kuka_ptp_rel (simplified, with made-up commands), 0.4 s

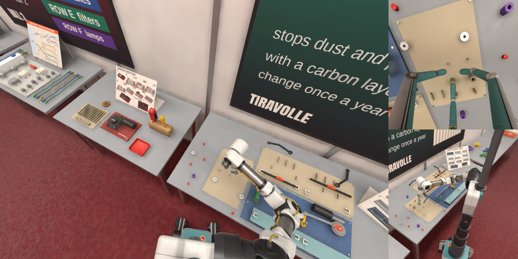R joints 35 36 -50 113 49 -105 31, 499 -176 76, 1 -1 -100, 91 42 0, 39, tips 0 -26 200, 22 13 199, -22 13 199. Torso joints 476. Base. Camera 47 0 1178, 55 8 -83, 13 -99 0

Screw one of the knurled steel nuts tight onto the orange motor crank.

PTP_REL {A1 6.92, A2 -12.91, A3 -6.87, A4 -14.20, A5 -2.45, A6 2.31, A7 -5.30}
GRIP(38.6)
